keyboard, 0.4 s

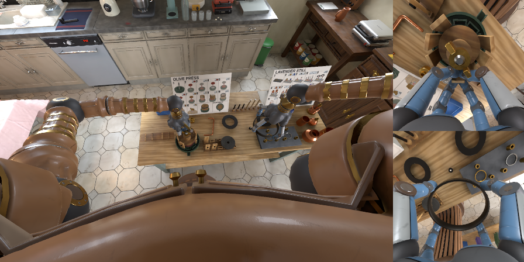R 416 721 371, 0 100 0, 37 0 -93, 140, tips 0 -79 179, 79 0 179, 0 80 179, -80 0 179. L -107 821 394, 0 100 0, -2 0 -100, 6, tips 0 13 177, 11 2 176, -2 -13 177, -14 -3 176. Base. Camera 1742, 0 91 42, 100 0 0

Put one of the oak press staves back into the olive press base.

R> x15 L> f3 thumb 4 27 20 index 31 21 25 middle -17 -37 30 ring -33 -21 26
